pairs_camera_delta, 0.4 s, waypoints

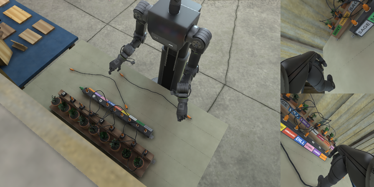R -189 -151 1443, -26 53 81, -75 42 -52, 36, tips 13 5 98, 13 71 95, 5 36 62, -8 33 56, -18 33 50. L 263 154 1271, 30 67 68, 37 -73 57, 15, tips 14 -20 91, 14 -59 92, 6 -37 62, -9 -34 55, -18 -33 50. Base. Camera 1314, 0 -50 -87

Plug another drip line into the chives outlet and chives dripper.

R: position x=+30 y=-20 z=+85 rotation rx=+21.9 ry=-17.2 rz=-5.2 grip=-17 thumb thumb_x=+1 thumb_y=+12 thumb_z=-8 index index_x=+2 index_y=-12 index_z=-4 middle middle_x=+0 middle_y=+0 middle_z=-1 ring ring_x=+0 ring_y=+0 ring_z=+0 little little_x=+0 little_y=+0 little_z=+0 | L: position x=+67 y=-12 z=+75 rotation rx=-1.3 ry=+17.3 rz=-3.1 grip=+1 thumb thumb_x=+0 thumb_y=+1 thumb_z=+0 index index_x=+0 index_y=+0 index_z=+0 middle middle_x=+0 middle_y=+0 middle_z=+0 ring ring_x=+0 ring_y=+0 ring_z=+0 little little_x=+0 little_y=+0 little_z=+0 | base forward=+0 left=+0 turn_left=+0.0
